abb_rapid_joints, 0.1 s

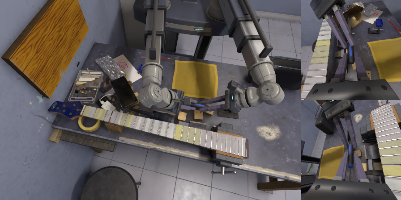R joints -9 121 121 47 -103 119, 602 94 158, -34 67 -66, 87 -5 -50, 18. L joints 14 73 89 45 -100 80, 595 136 149, 0 -72 -70, -100 1 -1, 21. Torso joints 555. Camera 956 -4 797, -47 -11 -88, -22 98 0
T_ROB_R: MoveAbsJ [-9.3,120.6,120.6,47.4,-103.2,119.3], vmax, fine, tool0;
T_ROB_R: g_MoveTo 17.9;
T_ROB_L: MoveAbsJ [14.1,72.8,88.9,45.0,-100.1,79.5], vmax, fine, tool0;
T_ROB_L: g_MoveTo 20.5;
Set_torso [555.5];

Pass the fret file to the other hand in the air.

T_ROB_R: MoveAbsJ [-9.3,120.6,120.6,47.4,-103.3,119.3], vmax, fine, tool0;
T_ROB_R: g_MoveTo 39.9;
T_ROB_L: MoveAbsJ [14.1,72.5,88.7,45.0,-100.0,79.6], vmax, fine, tool0;
T_ROB_L: g_MoveTo 0.3;
